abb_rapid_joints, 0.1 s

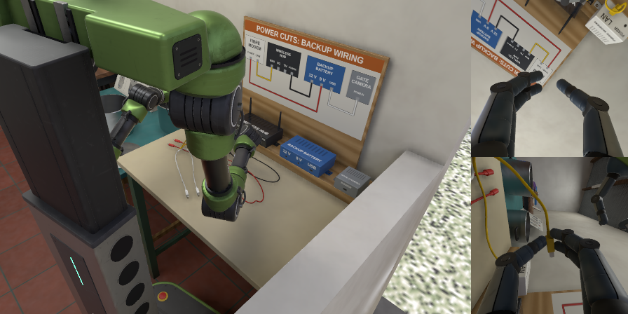R joints -19 9 86 48 -63 -75, 553 149 139, 17 98 11, -20 -7 98, 6, tips 0 -12 145, 12 9 147, -12 13 146. L joints 1 -19 141 -17 -57 -52, 532 203 282, 93 -35 -7, 26 81 -52, 21, tips 0 20 146, 12 -19 147, -12 -19 147. Torso joints 650. Base. Camera -378 -583 865, 67 43 -61, 55 -83 2
T_ROB_R: MoveAbsJ [-19.1,9.5,86.3,48.3,-63.2,-75.2], vmax, fine, tool0;
T_ROB_R: g_MoveTo 5.8;
T_ROB_R: Set_thumb [0.0,-12.0,144.8];
T_ROB_R: Set_index [11.5,8.9,146.8];
T_ROB_R: Set_middle [-11.5,12.9,146.4];
T_ROB_L: MoveAbsJ [0.6,-19.0,141.4,-16.7,-57.3,-52.2], vmax, fine, tool0;
T_ROB_L: g_MoveTo 21.4;
T_ROB_L: Set_thumb [0.0,19.9,145.6];
T_ROB_L: Set_index [11.5,-18.6,146.8];
T_ROB_L: Set_middle [-11.5,-18.6,146.8];
Set_torso [649.8];
Set_base [0.0,0.0,0.0];

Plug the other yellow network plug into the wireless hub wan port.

T_ROB_R: MoveAbsJ [-15.3,11.9,78.7,48.8,-60.4,-73.2], vmax, fine, tool0;
T_ROB_R: g_MoveTo 0.0;
T_ROB_R: Set_thumb [0.0,-3.8,141.7];
T_ROB_R: Set_index [11.5,0.8,143.7];
T_ROB_R: Set_middle [-11.5,6.5,144.1];
T_ROB_L: MoveAbsJ [0.6,-19.1,141.4,-16.7,-57.3,-52.1], vmax, fine, tool0;
T_ROB_L: Set_thumb [0.0,20.1,145.6];
T_ROB_L: Set_index [11.5,-18.7,147.1];
T_ROB_L: Set_middle [-11.5,-18.7,147.1];
